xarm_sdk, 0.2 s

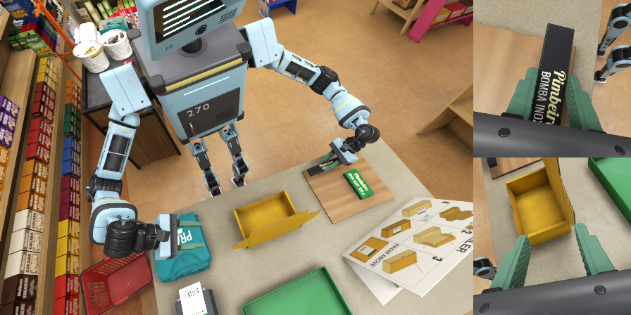R 525 -229 278, 22 76 -61, 96 -28 -1, 50. L 452 353 72, -7 -65 -75, -99 10 0, 32. Base. Camera 719 -142 951, -48 17 -86, 45 89 -8
right.set_servo_cartesian([525.2, -228.9, 278.1, -179.4, -52.5, 73.2])
right.set_gripper_position(387)
left.set_servo_cartesian([452.0, 352.6, 72.0, 179.7, -41.2, -95.7])
left.set_gripper_position(247)
base.move(0.0, 0.0, 0.0)

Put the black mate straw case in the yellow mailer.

right.set_servo_cartesian([525.4, -229.3, 277.7, -179.3, -52.5, 73.2])
left.set_servo_cartesian([459.1, 315.6, 107.0, 179.7, -41.3, -95.7])
left.set_gripper_position(171)
